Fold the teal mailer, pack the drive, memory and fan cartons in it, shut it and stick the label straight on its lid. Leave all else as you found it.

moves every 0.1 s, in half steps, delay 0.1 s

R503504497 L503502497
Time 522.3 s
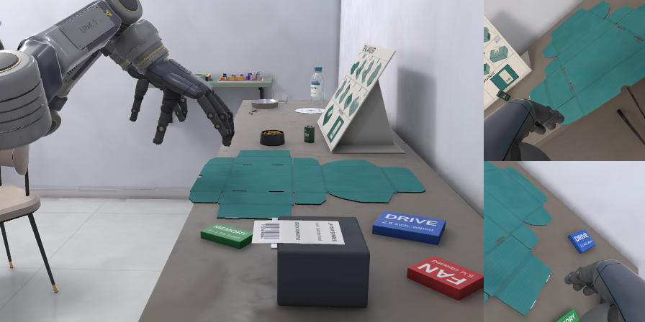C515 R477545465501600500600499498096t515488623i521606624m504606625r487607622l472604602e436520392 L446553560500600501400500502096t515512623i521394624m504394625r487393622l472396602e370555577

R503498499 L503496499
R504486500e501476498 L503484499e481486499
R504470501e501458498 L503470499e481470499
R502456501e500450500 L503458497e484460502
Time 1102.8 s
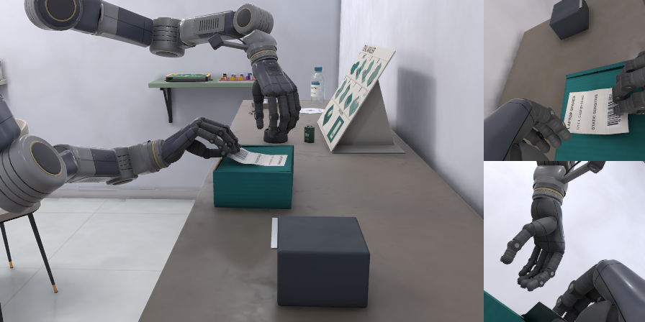C515 R493560503593535492535406501000t515541624i522552625m504550625r488549620l473549610e420552433 L511552519495600507456491589045t515484624i521423625m504424626r487422622l472421609e452510595

L500516474482496491500e486518509
L499520470480496490500
L499520470480498490500
L498518471480496490500
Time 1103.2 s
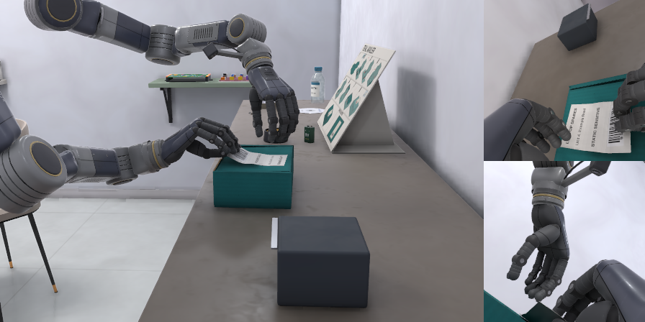C515 R493560503593535492535406501000t515541624i522552625m504550625r488549620l473549610e420552433 L510555513501600495454505589045t515484624i521423625m504424626r487422622l472421609e449514596

L498518473480496490500
L500522483487498495500
L503528497
L506530502
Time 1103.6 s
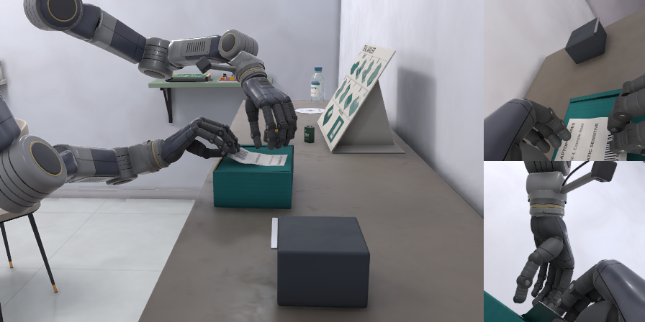C515 R493560503593535492535406501000t516541624i522552625m504550625r488549620l473549610e420552433 L509558507507598484453517586045t515484624i521423625m504424626r487422622l472421609e445523596

L505526504
L503518503
hold
hold
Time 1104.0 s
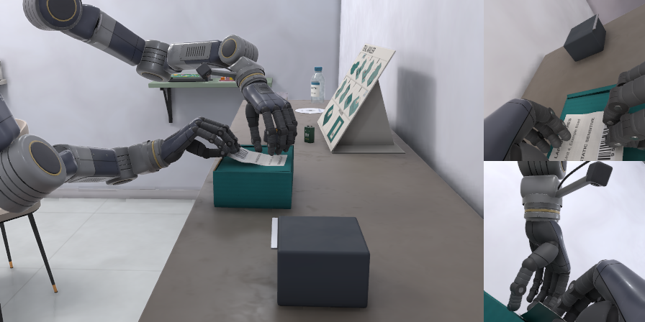C515 R493559503594534492535406501000t515540624i522552625m504550625r488549620l473549610e420552433 L510561508507598484453517586044t515483624i521423625m504424626r487422622l472421609e444525595

R504504501500498500500
R503504499500496500500
R503504497500496500500 Lt499501501
R505504498500496500500
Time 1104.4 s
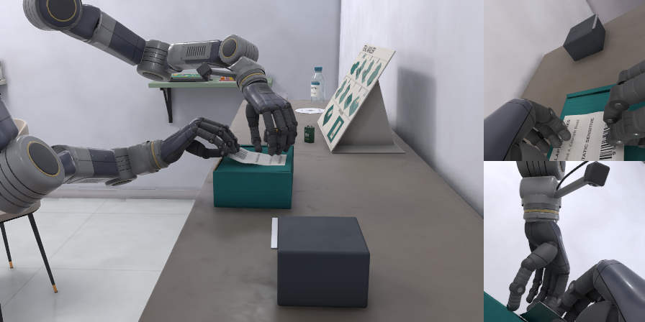C515 R493559502594534494534406501000t516541624i522552625m504550625r488549620l473549610e419552432 L510561508507599484453517586044t515483624i521423625m504424626r487422622l472421609e444524595

R505504498500496500500
R505504498500496500500 L504518501
Lt499502501
Ri499494498m500496498r500501500
